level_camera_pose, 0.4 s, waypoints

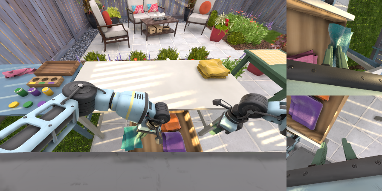R 366 502 176, -12 99 -6, 70 13 70, 39. L -18 553 157, -45 87 -21, -89 -46 0, 9. Base. Head 0 52. Camera 1360, 0 78 62, 100 0 0
R591625294488599494570513570039 L496638289455587479411454500009 B500500500 E500500

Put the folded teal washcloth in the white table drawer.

R591626294 L511654287460589479409460500007 E501500
